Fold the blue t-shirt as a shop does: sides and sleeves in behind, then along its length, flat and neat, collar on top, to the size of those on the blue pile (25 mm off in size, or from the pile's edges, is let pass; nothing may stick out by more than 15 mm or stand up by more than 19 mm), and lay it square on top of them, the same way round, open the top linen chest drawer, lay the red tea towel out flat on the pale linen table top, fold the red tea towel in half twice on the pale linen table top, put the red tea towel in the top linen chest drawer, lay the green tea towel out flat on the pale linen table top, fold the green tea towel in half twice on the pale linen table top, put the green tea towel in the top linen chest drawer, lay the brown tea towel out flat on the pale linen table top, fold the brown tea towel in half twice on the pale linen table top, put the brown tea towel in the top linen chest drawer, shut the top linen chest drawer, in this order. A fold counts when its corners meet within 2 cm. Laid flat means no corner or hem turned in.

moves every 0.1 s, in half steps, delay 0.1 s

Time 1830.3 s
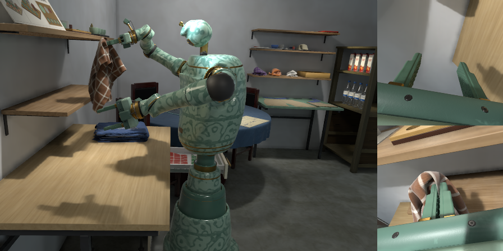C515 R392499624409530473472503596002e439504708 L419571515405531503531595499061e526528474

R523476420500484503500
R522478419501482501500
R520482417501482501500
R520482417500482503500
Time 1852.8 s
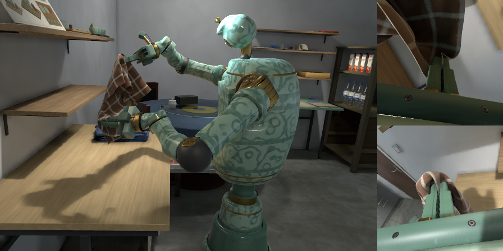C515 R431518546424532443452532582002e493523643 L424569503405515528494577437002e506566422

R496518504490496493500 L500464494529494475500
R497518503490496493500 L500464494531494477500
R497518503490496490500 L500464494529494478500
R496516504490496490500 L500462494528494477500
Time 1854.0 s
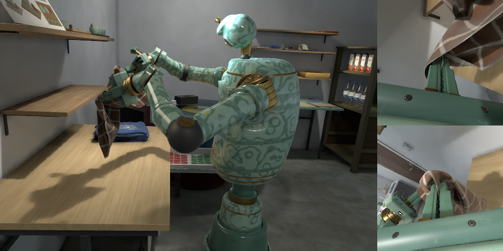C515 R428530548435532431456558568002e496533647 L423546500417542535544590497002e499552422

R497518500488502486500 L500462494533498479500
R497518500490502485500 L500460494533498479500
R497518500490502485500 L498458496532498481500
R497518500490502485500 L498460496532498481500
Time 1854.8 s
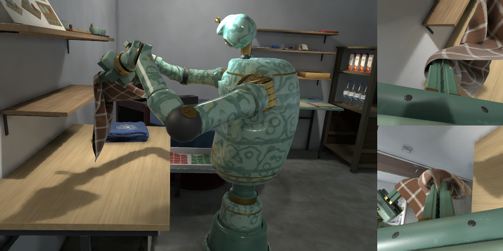C515 R426538548440534428472576558002e496537647 L422529498428545553567564537002e498544421

R497518500490502485500 L499458499532498481500
R497518500488502486500 L499460499532498481500
R496518499488502486500 L499460499533498479500
R496518499490502485500 L497462500532498481500
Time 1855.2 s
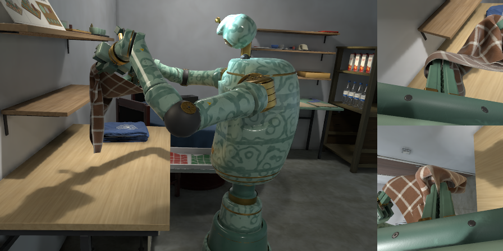C515 R425542548442534426481583552002e496539647 L421521497434541563575543551002e497541421

R496518499490502485500 L496462502528502482500
R496518496488502486500 L497462506524506484500
R494518494490504485500 L499464510517512485500
R496518493490504485500 L497466511511514488500
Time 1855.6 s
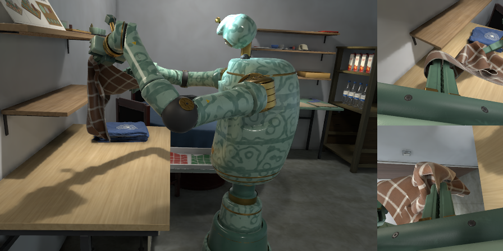C515 R424547547445534424492588546002e496541646 L420513499441537572581524553002e494539424

R497512494 L499478507506510494500
R500504497497500497500
L503498500
hold
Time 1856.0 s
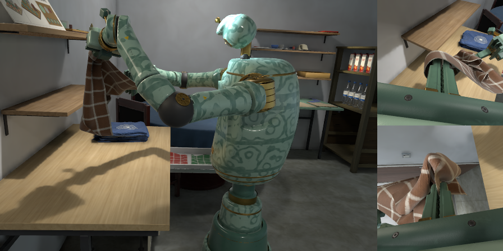C515 R423548546445534424496590543002e496542645 L420510500446537575584521550002e493537425

hold
hold
R501498501
hold
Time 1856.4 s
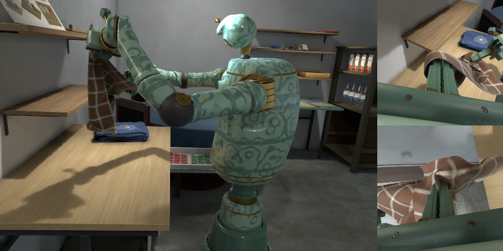C515 R423548546445534424496590543002e496542645 L420510500446537575584521550002e493537425

R501498501
hold
hold
hold
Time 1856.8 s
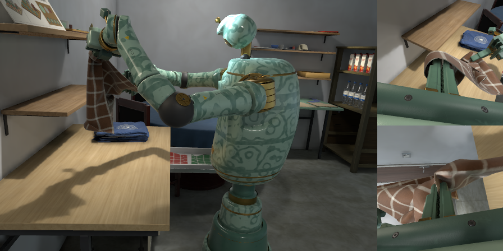C515 R423548546445534424496590543002e496542646 L420510500446537575584521550002e493537425

R498508493496502493500 L499484507504508496500
R497516486491504486500 L496472516510514490500
R494520483488504483500 L496468521511518488500
R494518483488504483500 L496470521511518488500
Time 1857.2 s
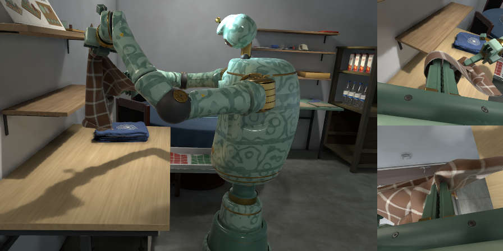C515 R422551544447535423504592538002e494544644 L419506502454536581589513544002e490534430

R495516485490504485500 L498472520510516490500
R497514486490504488500 L499474518507514493500
R497514486491504489500 L499478518506514494500
R498512487493504490500 L499480518504512496500
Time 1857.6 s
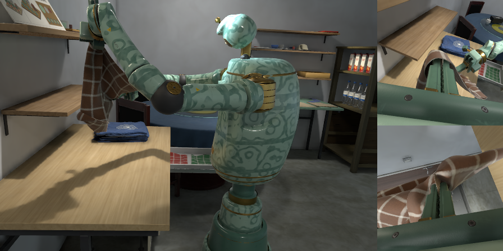C515 R421554541448534422514594531002e493546641 L418501506466534588594506534002e486530436

R497512489494504492500 L500480517504512496500
R498512490494504492500 L500482517504512496500
R500512489496504490500 L500484517503512497500
R500510489496502490510 L500486517504512498500
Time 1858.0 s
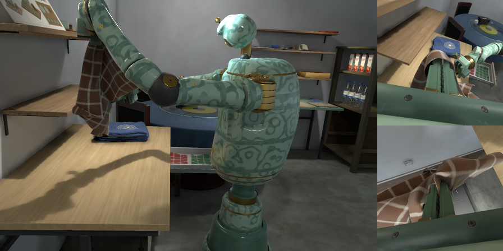C515 R421557538448534422522594526002e492548639 L418498510475533591597502526002e484526442

R498508490496502493506 L500488514504510498500
R500506494496504493520 L500490511503508497500
L502496507503506497500
R503500500497502497522
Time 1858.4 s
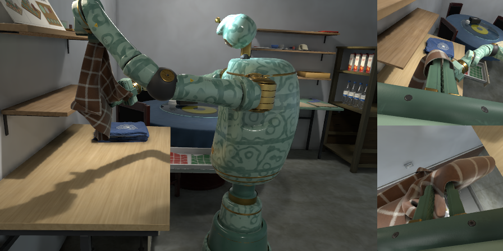C515 R420558537448534422527594523025e491549638 L418496512481531593598500520002e482524446

L503500500500500500500
R503500503500500497513
R503500506498502496500
R506502508494504494500
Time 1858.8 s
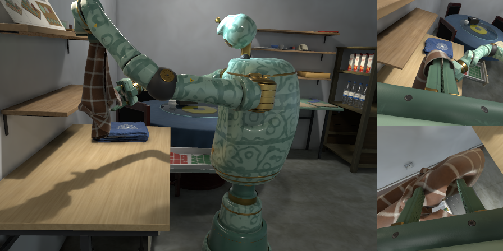C515 R421559537448534422529593522056e491549638 L418496512481531593598500520002e482524446

R510502515490506490500
R515500522487508488500
R518500531485510486500
R522502538484510485500
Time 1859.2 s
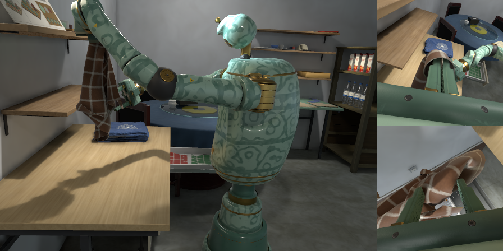C515 R423559542446532422538592511056e495551642 L418496512481531593598500520002e482524446

R527502545487510485500
R530502547487510485500
R530502547485510486500
R528502546484508485500
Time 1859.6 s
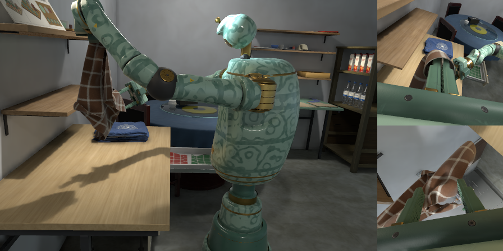C515 R429560552443530424548588498056e504552651 L418496512481531593598500520002e482524446

R527504542484508485500
R524502536485510486500
R518502525485510486500
R515504517485510483497
